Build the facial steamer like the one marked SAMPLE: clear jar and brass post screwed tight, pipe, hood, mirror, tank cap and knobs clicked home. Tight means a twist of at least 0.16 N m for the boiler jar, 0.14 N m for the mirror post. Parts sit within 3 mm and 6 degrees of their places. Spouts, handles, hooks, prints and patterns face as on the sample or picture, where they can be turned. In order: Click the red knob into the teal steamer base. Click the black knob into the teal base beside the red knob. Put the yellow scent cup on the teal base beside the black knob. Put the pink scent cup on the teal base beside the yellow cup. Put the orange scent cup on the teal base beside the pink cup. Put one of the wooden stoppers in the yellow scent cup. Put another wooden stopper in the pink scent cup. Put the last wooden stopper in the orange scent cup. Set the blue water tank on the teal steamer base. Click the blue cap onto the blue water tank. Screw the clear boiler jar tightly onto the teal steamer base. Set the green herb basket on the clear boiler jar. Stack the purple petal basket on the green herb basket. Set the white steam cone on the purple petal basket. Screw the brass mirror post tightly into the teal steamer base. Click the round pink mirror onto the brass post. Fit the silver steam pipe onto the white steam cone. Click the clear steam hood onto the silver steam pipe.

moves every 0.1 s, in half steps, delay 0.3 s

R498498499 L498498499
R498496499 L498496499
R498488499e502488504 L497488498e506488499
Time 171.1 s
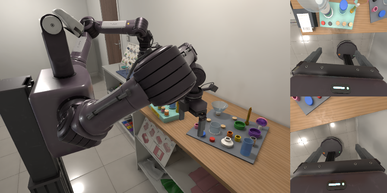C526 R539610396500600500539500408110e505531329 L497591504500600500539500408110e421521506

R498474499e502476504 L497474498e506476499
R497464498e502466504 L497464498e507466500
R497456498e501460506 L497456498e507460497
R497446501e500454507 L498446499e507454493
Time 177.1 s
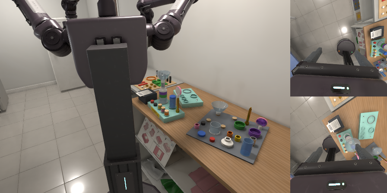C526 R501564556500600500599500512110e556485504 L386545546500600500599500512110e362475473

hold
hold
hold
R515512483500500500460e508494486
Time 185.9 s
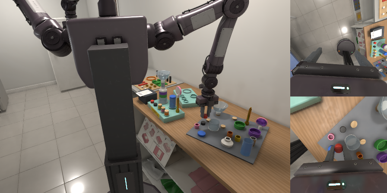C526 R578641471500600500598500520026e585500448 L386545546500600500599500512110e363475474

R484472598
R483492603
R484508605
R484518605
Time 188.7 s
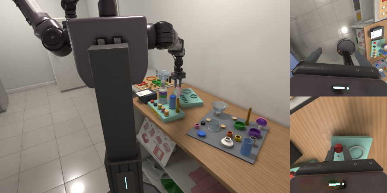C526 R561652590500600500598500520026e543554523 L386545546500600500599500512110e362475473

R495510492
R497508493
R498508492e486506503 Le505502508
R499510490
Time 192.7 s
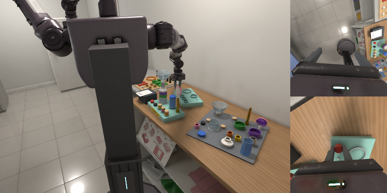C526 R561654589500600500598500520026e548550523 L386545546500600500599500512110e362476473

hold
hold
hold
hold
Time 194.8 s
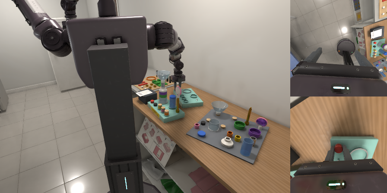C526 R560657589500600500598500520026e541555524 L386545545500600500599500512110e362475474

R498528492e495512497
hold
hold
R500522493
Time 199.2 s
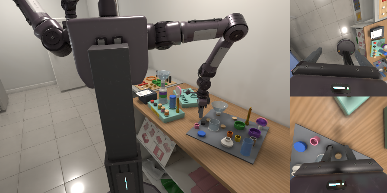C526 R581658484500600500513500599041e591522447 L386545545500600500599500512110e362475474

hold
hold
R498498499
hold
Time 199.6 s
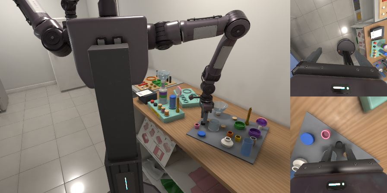C526 R582659477500600500505500600041e591521446 L386545546500600500599500512110e363476474

hold
hold
R497498498
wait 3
R502514501
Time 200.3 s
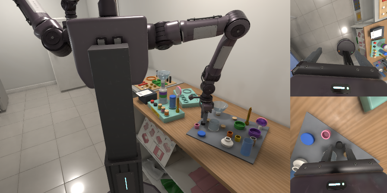C526 R582659478500600500506500600041e591521446 L386545546500600500599500512110e362476474

R503528502
R502528501
R498522499
R498512496
R498502496
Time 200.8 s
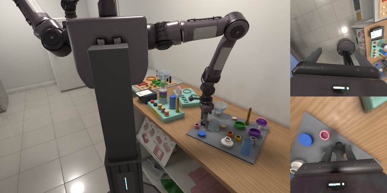C526 R582663478500600500506500600041e591524451 L386545546500600500599500512110e362476474

hold
hold
R498498499500500500460
R498498499500500500460
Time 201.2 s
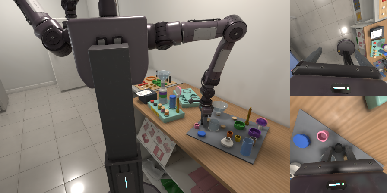C526 R582665478500600500506500600041e592525453 L386545546500600500599500512110e362476474

R498498499500500500460
hold
hold
R499498497500500500473
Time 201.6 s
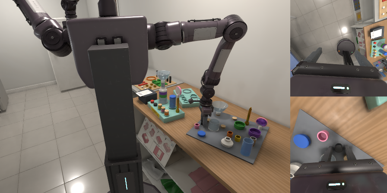C526 R582665478500600500506500600041e592525453 L386545546500600500599500512110e362476474

hold
R498486499
R498472503500498500500
R491466530500490500500
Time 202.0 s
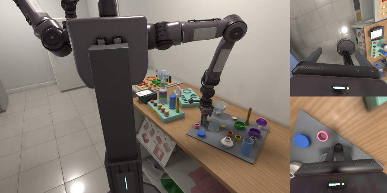C526 R582665478500600500506500600026e592525453 L386545546500600500599500512110e362476474

R485466562500482500500
R480474589500476500500
R476482603500472500500
R476484607501470498500
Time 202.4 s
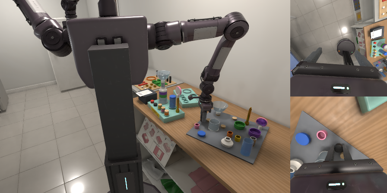C526 R581659485500600500499500600026e591523450 L386545545500600500599500512110e362476474

R477484606501470498500
R476484603500470500500
R475482605500470500500
R477484606501470498500
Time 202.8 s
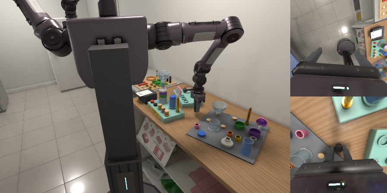C526 R576655508500600500477500597026e592529462 L386545546500600500599500512110e363476474

R477488606500470500500
R475492605500470500500
R475492605503470499500e468524586
R477492606503470499500
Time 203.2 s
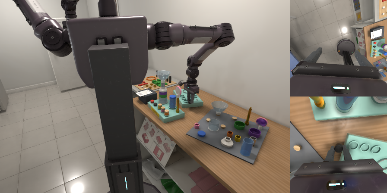C526 R571652532500600499455500589026e589536477 L386545546500600500599500512110e362475474

R479492607501470498500
R476496603500470500500
R477498598500472500500
R482498578501476498500
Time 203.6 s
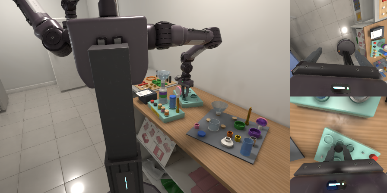C526 R566651556500600500435500576026e581541495 L386545546500600500599500512110e362476474

R487498555501484498500
R493498531503490499500
R496498514
R498496503500498500500
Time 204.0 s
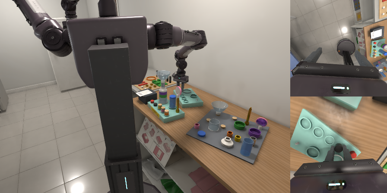C526 R562651574500600499423500564026e569544509 L386545546500600500599500512110e362476474

hold
hold
hold
R498506496
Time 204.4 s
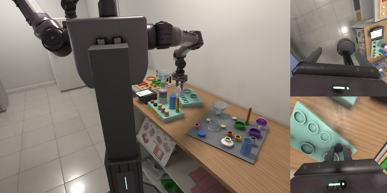C526 R562651576500600500421500562026e567545511 L386545545500600500599500512110e362476473

R498514496
R498514496
R499512497
R499510497
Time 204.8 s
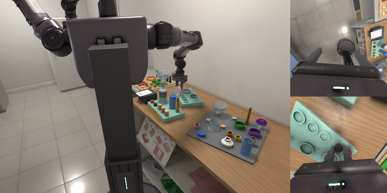C526 R562653576500600500421500562026e566546512 L386545546500600500599500512110e362476474

R498510496
R498510496
R498508496
R498504496
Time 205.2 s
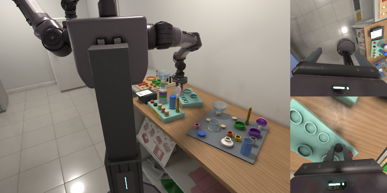C526 R562656576500600500421500562026e565547512 L386545546500600500599500512110e362476474

hold
hold
hold
R498508496
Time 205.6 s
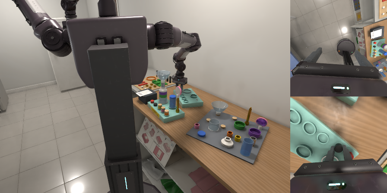C526 R562657576500600500421500562026e564548513 L386545545500600500599500512110e362476474

R498514496
R498518496
R498524496
R498528496
R498530496
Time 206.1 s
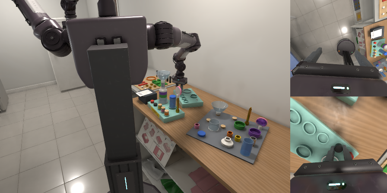C526 R562657576500600500422500562026e564548513 L386545545500600500599500512110e362475474

hold
hold
hold
R498524496
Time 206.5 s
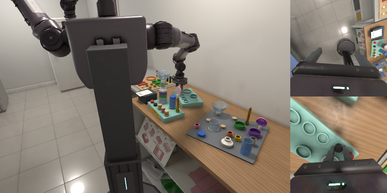C526 R562657576501600500422500562026e563549514 L385545545500600500599500512110e363476474

R498518496
R498512496
R498506496
R498500496
R498494496
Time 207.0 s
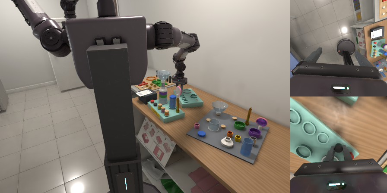C526 R562657576500600500422500562026e563548513 L386545545500600500599500512110e363476474

hold
hold
hold
hold
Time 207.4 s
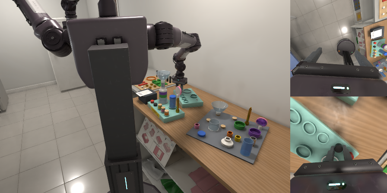C526 R562657576500600500421500562026e565548512 L386545546500600500599500512110e362476474

hold
R497494498500500500516
hold
hold
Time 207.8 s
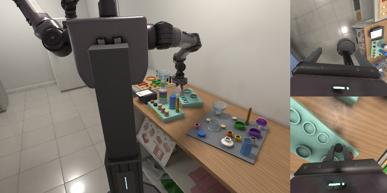C526 R562657576500600500421500562026e565548512 L386545546500600500599500512110e362476473

hold
hold
R499498494
R499488494
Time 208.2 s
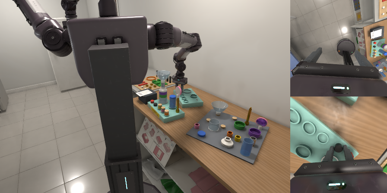C526 R562656577500600500421499562042e565548512 L386545546500600500599500512110e362475473

R500470496
R507460481500498500500
R517464449500494500500
R527472423500492500500
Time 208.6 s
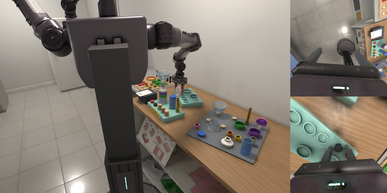C526 R562655576500600500421500562042e566546511 L386545546500600500599500512110e362476474

R535482406500490500500
R539488399500488500500
R538490397500486500500
R536490400499486502500
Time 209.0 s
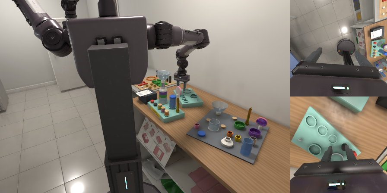C526 R566648565500600500419500558042e579540498 L386545546500600500599500512110e362476473

R536490400499488502500
R537490398500488500500
R537490398500488500500
R537490398500488500500
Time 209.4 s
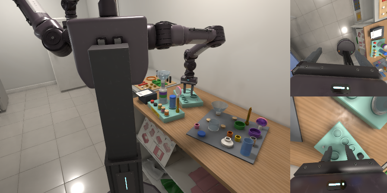C526 R575646543500600500413500549042e589535479 L386545546500600500599500512110e362476474

R537490398498486499500e509476416
R537490398498486499500e502478417
R536492400500488500500e496474420
R537496398500488500500e490470428
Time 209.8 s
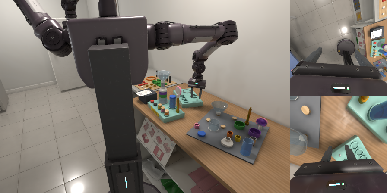C526 R584644521500600500409500541042e592529459 L386545546500600500599500512110e362476474

R538498397500488500500e486470432
R537500398500488500500e483472436
R538506401500488500500e483474447
R538512401500488500500e484474462
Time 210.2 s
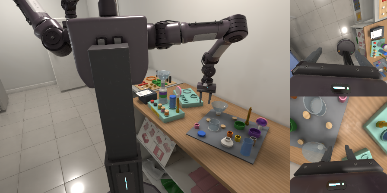C526 R592643499500600500405500532042e590522441 L386545546500600500599500512110e363476474

R537518398500488500500e485482467
R538518401500488500500e486484473
R537518403500488500500e489488479
R536522400500488500500e492494483
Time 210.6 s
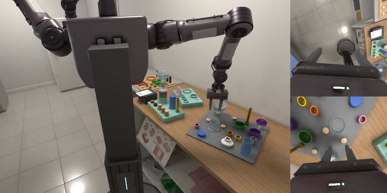C526 R601645477500600500403500523042e586517431 L386545545500600500599500512110e362476474

R537524403500488500500e496502491
R534528408500488500500e500510496
R530530417500490500500e503516499
R523524437500492500500e503516499
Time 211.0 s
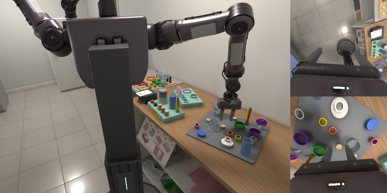C526 R609650455500600500401500513042e584515427 L386545546500600500599500512110e363476474

R514514459501494498500
R506506478
R501502491
hold
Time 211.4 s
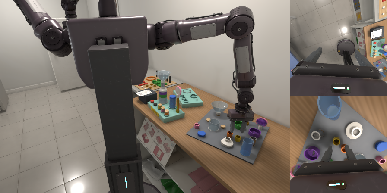C526 R616656440500600500400500506042e584518427 L386545546500600500599500512110e363475474

hold
hold
R498514499
R500528500e498536487
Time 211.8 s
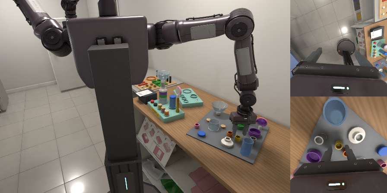C526 R616657438500600500400500506042e584519427 L386545546500600500599500512110e362475474

R503530502e484554457
R499524497e473560441
R493514496e479540461
Re494516487
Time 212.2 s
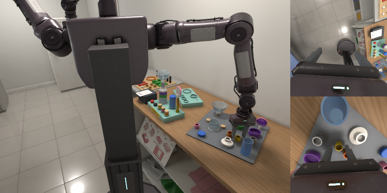C526 R617662439500600500400500506042e583526423 L386545546500600500599500512110e363476474

hold
hold
hold
hold
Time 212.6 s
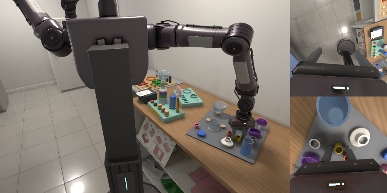C526 R616664438500600500400500506042e580531417 L386545545500600500599500512110e363476474

R499498494500500500500
R499498494
hold
hold
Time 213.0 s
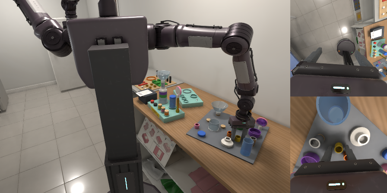C526 R616664438500600500400500506042e580531417 L386545546500600500599500512110e363476474

hold
R500500500500500500460
R499500497500500500460
R499498497500500500460
hold
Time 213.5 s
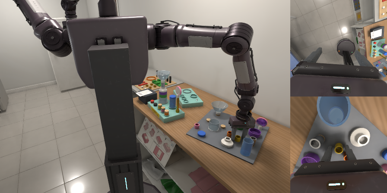C526 R616664438500600500400500506042e581531418 L386545546500600500599500512110e363476474

hold
hold
hold
R497498498500500500463
hold
